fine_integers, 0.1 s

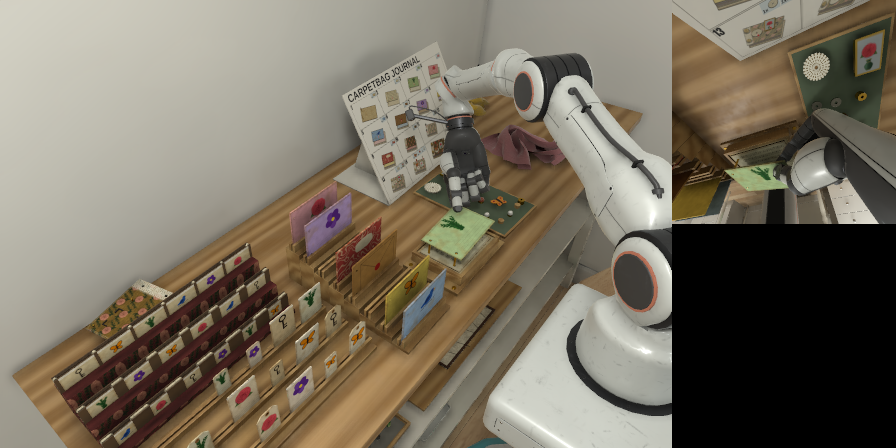R 497 -265 885, -59 78 -22, -3 -30 -95, 0, tips 22 58 176, 24 75 178, 9 64 89, -15 61 79, -31 60 72. Base. Camera 62 594 1634, 53 -55 -65, -74 -67 -3
49723,-26545,88547,-17940,-4008,6113,0,2202,5758,17555,2440,7460,17768,920,6373,8863,-1466,6114,7920,-3125,5972,7216,0,0,0

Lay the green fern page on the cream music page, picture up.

49751,-26568,88183,-17953,-3997,6101,0,2771,8967,16143,2946,4240,16152,919,6371,8845,-1503,6167,7882,-3055,5962,7213,-1,-4,-4
